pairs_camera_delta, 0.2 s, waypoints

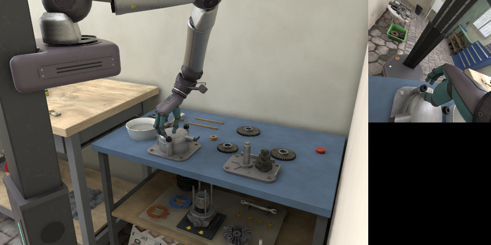R -55 34 1141, 0 92 39, -82 22 -52, 27, tips 15 26 124, 24 68 126, 6 68 125, -10 40 66, -22 39 60. Base. Camera 572, -1 -92 -38

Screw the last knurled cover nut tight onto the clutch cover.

position x=+0 y=+6 z=+3 rotation rx=-0.7 ry=-0.9 rz=-0.8 thumb thumb_x=+0 thumb_y=+1 thumb_z=-1 index index_x=-1 index_y=-1 index_z=-1 middle middle_x=+0 middle_y=+0 middle_z=+0 ring ring_x=+0 ring_y=-1 ring_z=+0 little little_x=+0 little_y=+0 little_z=+0 | base forward=+0 left=+0 turn_left=+0.0
